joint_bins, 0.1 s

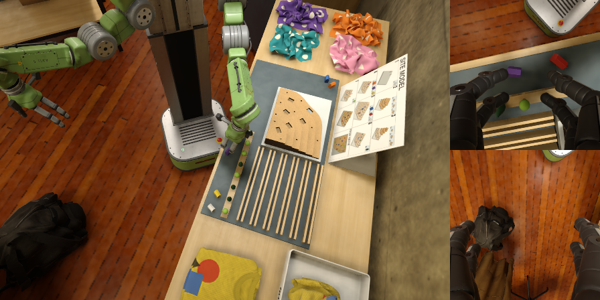R joints 62 -21 88 50 109 161 -11, 268 -550 222, 0 0 -100, 54 84 0, 126, tips 18 -74 147, 18 74 147, -18 74 147, -18 -74 147. L joints -12 -8 66 40 52 -129 11, 492 84 88, -10 -8 -99, -66 75 1, 50, tips 18 36 147, 18 -30 147, -18 -30 146, -18 31 147. Torso joints 789. Base. Camera 943 -100 1028, -41 14 -90, 29 96 1

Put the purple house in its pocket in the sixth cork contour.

128 128 128 128 128 128 128 255 128 128 128 128 128 128 128 128 128 128 128 128 125 131 122 127 127 133 123 94 128 130 128 128 128 128 128 128 128 128 128 128 128 128 128 128
